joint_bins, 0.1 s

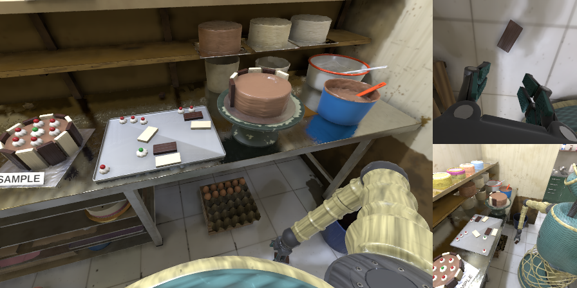R joints 55 58 44 94 26 20 16, 350 -460 167, 5 9 -99, -96 29 -2, 66. Torso joints 487. Base. Camera 129 -28 1341, 69 -23 -69, -32 -95 0

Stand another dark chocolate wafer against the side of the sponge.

126 125 126 119 136 127 133 142 128 128 128 128
